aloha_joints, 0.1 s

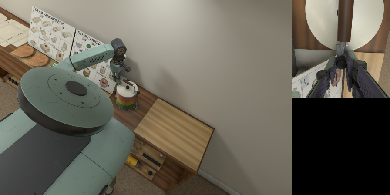R joints -87 109 68 111 64 102 56, 594 180 187, 1 0 -100, -100 -5 -1, 16. Torso joints 551. Base. Camera -34 -275 1037, 57 21 -79, 52 -84 15
[-1.514, 1.910, 1.185, 1.942, 1.110, 1.779, 0.978, 0.13, 0.551, 0.000, 0.000, 0.000]

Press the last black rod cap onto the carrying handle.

[-1.511, 1.908, 1.188, 1.936, 1.106, 1.783, 0.979, 0.22, 0.551, 0.000, 0.000, 0.000]
